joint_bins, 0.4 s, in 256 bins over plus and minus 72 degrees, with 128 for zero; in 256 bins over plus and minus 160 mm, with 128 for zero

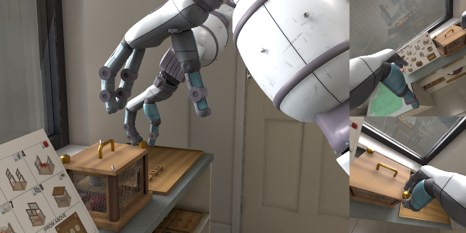R joints 144 23 -113 113 73 -78 106, 690 39 192, -4 0 -100, 97 -25 -4, 30, tips 21 33 153, 34 83 154, 9 83 154. L joints 11 79 65 121 90 -103 19, 459 546 410, 0 1 -100, -100 2 0, 119, tips 21 14 152, 30 -130 154, 6 -130 154. Torso joints 428. Base. Camera 230 1171 543, 30 -93 -23, -95 -31 0

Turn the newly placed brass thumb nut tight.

127 135 127 131 123 145 101 48 128 131 128 128 124 128 128 124 128 128 128 128 128 128 128 128 255 128 128 128 128 128 128 128 128 128 128 128 128 128
